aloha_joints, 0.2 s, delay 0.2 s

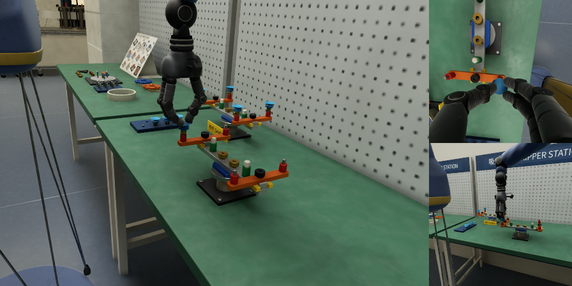R joints 103 54 -121 139 -71 -13 -10, 489 -283 177, 4 -1 -100, -100 -3 -4, 11, tips 0 -19 177, 15 15 178, -15 16 178. Torso joints 836. Base. Camera 152 -1046 446, 46 80 -38, 88 -48 6
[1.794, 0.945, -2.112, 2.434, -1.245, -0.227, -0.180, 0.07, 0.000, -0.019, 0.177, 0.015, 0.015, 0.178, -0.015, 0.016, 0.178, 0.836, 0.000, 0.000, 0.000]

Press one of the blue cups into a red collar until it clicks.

[1.804, 0.946, -2.106, 2.443, -1.255, -0.216, -0.171, 0.03, 0.000, -0.016, 0.176, 0.015, 0.011, 0.177, -0.015, 0.012, 0.177, 0.836, 0.000, 0.000, 0.000]
